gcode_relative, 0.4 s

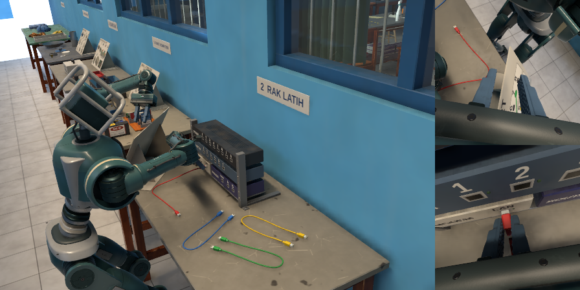R 545 122 846, 57 -2 -82, -4 -100 0, 12. L 320 246 1100, -46 -45 -76, -70 71 1, 34. Base. Camera -209 -1471 1742, 43 81 -41, 87 -50 -7

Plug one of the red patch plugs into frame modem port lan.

T1 G91 G1 X10.0 Y0.0 Z0.0 A0.0 B0.0 C0.0 S0.0
